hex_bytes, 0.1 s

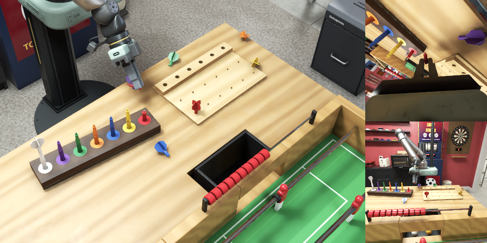R -111 1046 1039, 40 76 -52, 22 47 85, 11. Base. Camera 1130, 1 76 65, 100 -1 0

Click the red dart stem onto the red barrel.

7E879480985683D5FCFED800800800
